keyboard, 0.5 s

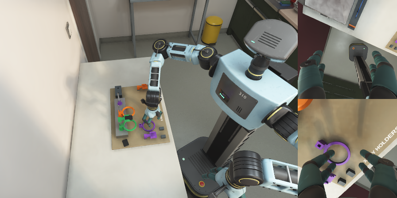R 23 1018 646, 0 100 0, 71 0 70, 58, tips 19 -37 131, 19 37 131, -19 37 131, -19 -37 131. L 247 711 170, 0 100 0, -52 0 86, 112, tips 19 66 131, 19 -66 131, -19 -66 131, -19 66 131. Base. Camera 1066, 0 78 62, 100 0 0

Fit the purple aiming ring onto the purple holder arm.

R> a1 f20 s1 x11 thumb 0 5 0 index 0 -6 0 middle 0 -5 0 ring 0 4 0
